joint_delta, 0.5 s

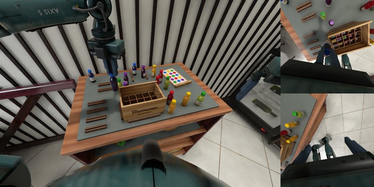R joints 135 77 -113 122 -71 103 -110, 335 -335 231, 0 0 -100, -43 -90 0, 110. L joints 113 36 -99 97 -71 93 -133, 459 149 228, 1 0 -100, -23 -97 0, 18. Torso joints 386. Base. Head 5 45. Camera 110 7 467, 70 6 -71, 9 -100 0

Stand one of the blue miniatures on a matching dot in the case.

R500500500499500500500500 L503450530575525485520482 B500500500 E499500
